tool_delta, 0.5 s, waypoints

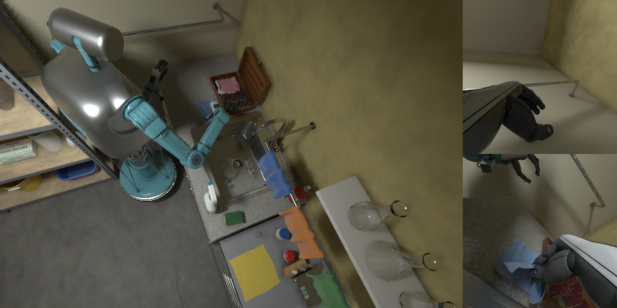R 70 1192 802, 4 97 22, -24 -20 95, 0, tips 16 39 125, 23 51 126, 4 48 126. L -234 1087 1023, 47 11 88, -6 99 -9, 34, tips 15 -22 124, 21 -71 126, 4 -71 126. Base. Camera 1278, 14 91 40, 99 -15 0

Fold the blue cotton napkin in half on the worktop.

R504531500525497496500t500517494i497488495m500494497 L500500500500500500499t500500500i500500500m500501500 B500500500
